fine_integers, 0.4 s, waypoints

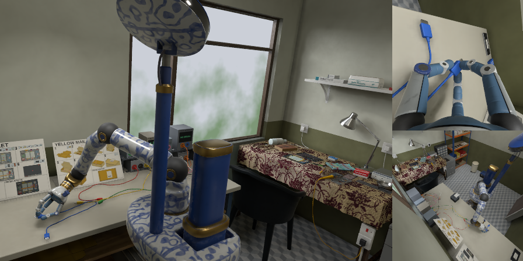R 422 455 58, -36 78 -51, 69 59 42, 15, tips 0 -17 145, 11 6 144, -14 8 144. Base. Camera -876 666 818, 75 -61 -26, -61 -79 9
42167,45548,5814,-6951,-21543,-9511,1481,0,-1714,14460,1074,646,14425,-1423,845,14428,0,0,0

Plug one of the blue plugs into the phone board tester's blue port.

42175,45562,6183,-6943,-21545,-9516,7,-100,583,13061,-223,-258,13523,1031,-1384,12350,7,-1,0
